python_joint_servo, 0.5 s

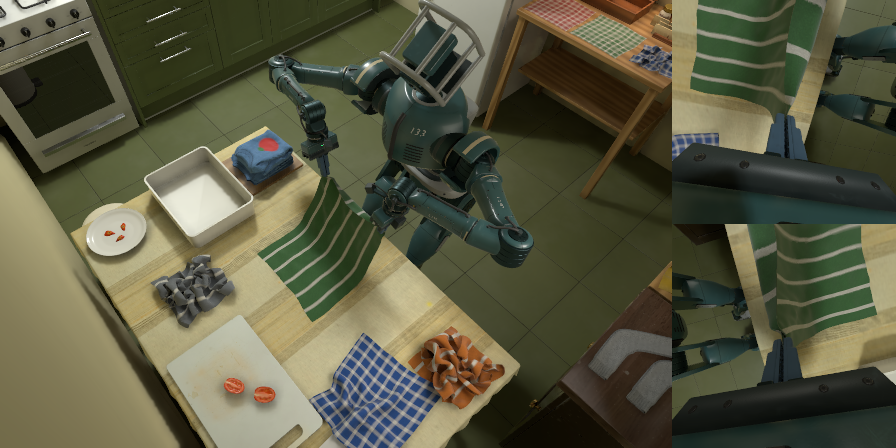R joints 85 56 -73 135 97 -81 -11, 326 -120 976, 6 34 -94, 100 -1 6, 2. L joints 108 60 -96 135 103 -78 -14, 325 162 976, 6 -19 -98, -100 -3 -5, 3. Torso joints 347. Base. Camera 952 732 2180, -36 -45 -82, -79 61 1
right.servo_j([1.486, 0.978, -1.278, 2.356, 1.699, -1.409, -0.188])
right.gripper.move(0.002)
left.servo_j([1.887, 1.042, -1.683, 2.355, 1.793, -1.369, -0.245])
left.gripper.move(0.003)
torso.move(0.347)
base.move(0.000, 0.000, 0.000)

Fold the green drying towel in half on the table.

right.servo_j([1.432, 1.008, -1.297, 2.422, 1.703, -1.384, -0.174])
right.gripper.move(0.003)
left.servo_j([1.840, 1.063, -1.702, 2.423, 1.795, -1.356, -0.218])
